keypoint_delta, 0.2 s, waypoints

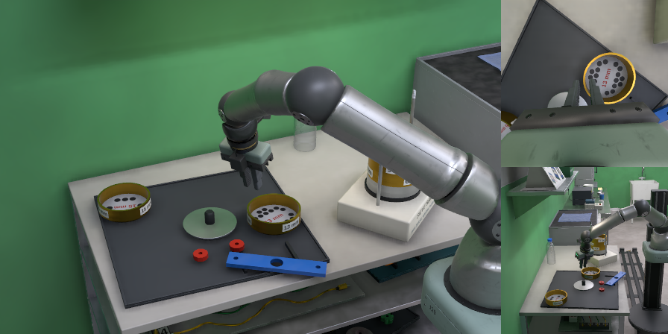R -11 935 1497, 14 97 22, 85 -1 -53, 18. Camera 1761, -1 51 86, 100 2 0

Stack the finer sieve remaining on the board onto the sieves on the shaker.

R498511500498500500499500500
